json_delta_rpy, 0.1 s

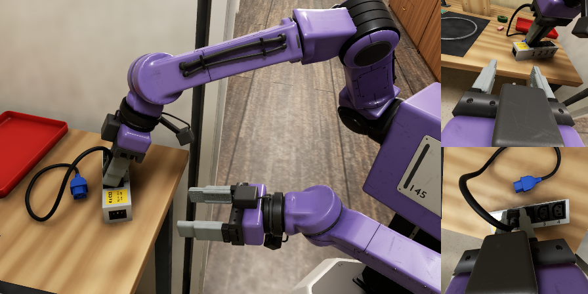R 607 -440 67, 36 -18 -91, -46 -89 0, 21. L 550 -277 71, 60 -76 -23, -79 -62 0, 68. Camera 828 43 536, -57 -55 -61, -74 66 9

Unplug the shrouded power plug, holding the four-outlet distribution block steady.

{"right": {"position": {"x": 0.8, "y": 10.4, "z": 0.0}, "rotation": {"roll": 0.0, "pitch": 0.0, "yaw": -0.5}, "grip": 0.00}}
